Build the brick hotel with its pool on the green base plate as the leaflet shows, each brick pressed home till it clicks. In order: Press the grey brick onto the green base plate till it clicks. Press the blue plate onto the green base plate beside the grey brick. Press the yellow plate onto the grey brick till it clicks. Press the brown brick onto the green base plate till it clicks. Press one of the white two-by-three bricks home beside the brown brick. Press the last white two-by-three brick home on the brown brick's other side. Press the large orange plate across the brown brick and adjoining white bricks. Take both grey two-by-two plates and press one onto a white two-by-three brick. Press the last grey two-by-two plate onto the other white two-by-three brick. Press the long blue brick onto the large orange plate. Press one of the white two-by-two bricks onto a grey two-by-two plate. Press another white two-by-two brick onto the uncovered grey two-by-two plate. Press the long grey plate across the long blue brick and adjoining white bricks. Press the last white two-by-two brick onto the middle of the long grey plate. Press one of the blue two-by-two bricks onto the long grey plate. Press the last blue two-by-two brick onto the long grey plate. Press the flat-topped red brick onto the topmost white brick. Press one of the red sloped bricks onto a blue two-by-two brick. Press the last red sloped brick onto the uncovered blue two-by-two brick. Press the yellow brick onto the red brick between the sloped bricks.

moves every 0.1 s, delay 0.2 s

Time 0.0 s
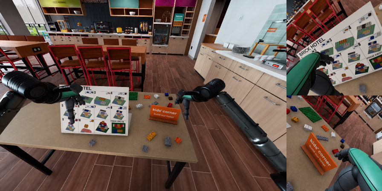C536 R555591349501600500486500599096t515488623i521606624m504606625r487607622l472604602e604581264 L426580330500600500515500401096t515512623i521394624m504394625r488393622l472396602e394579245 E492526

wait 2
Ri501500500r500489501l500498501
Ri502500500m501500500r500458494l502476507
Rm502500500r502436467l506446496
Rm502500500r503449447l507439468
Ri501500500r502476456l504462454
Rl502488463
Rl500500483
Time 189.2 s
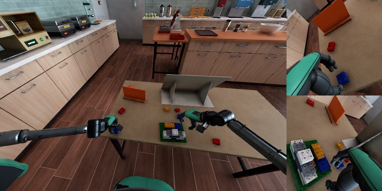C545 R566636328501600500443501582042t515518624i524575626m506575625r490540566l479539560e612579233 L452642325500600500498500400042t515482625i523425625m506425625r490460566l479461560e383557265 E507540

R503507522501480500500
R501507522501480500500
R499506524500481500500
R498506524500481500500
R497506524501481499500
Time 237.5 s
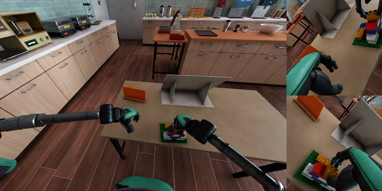C545 R548628315500600502505498600025t516526624i525566625m507567625r490543556l478542550e605588227 L482625324499600502440501420039t515480624i524426625m506426625r490460566l479461560e390556277 E507540

hold
R501509499
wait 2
R501504499t501520494i498491498m499490497
R501499499t500499500i500499500m500499500
Ri500501500m500501500
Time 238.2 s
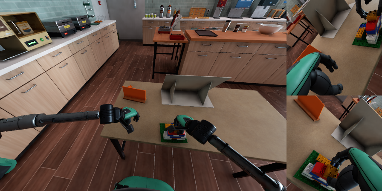C545 R548628315499600502505498600025t516526624i525566625m507566625r490543556l478542550e605588227 L482625324499600502440501420039t515480624i524426625m506426625r490460566l479461560e390556277 E507540

Rt500499500i500501500
Rt500499500i500502500m500502500
R500499500t500498500i500503500m500503500
Rt500494500i500507500m500507500r500498504l501498502
Rt499496500i499505500m499506500r500499503l500498505
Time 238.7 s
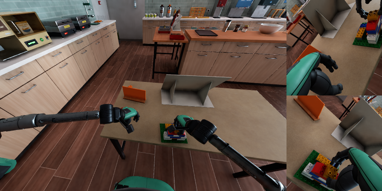C545 R548628315500600501505499600032t516523624i525569625m507569625r490543556l478542550e605587227 L482625324499600502440501420039t515480624i524426625m506426625r490460566l479461560e390556277 E507540

Rt499498500i499502500m499502500r500498506l500499504
R500498500l500499506
R502487500t500501500m500499500r500500504
R508476499r500500502l501499504
R524473497r500500502
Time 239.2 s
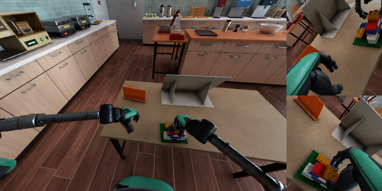C545 R548627315500600501505499600039t515519624i524573625m506574625r490541562l478539557e605587227 L482625324499600502440501420039t515480624i524426625m506426625r490460566l479461560e390556277 E507540

R540476495r500500502
R550479494499501500500r500500502
R552482493r500499501
R547485494r500499501
R541486495
